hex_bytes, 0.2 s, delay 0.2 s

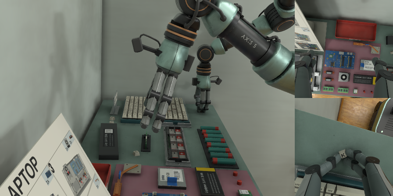R 246 438 1519, 1 100 0, 30 0 -96, 7, tips 0 -15 146, 12 11 147, -12 6 147. L 16 217 717, -31 95 -1, -3 0 100, 126, tips 0 75 145, 12 -74 147, -12 -74 147. Base. Camera 1255, 1 26 97, 100 -5 0

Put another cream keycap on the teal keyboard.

7F97FE74C8097F6855FFF800800800800800800800800800800800800800800800000800800800800800800800800800800800800
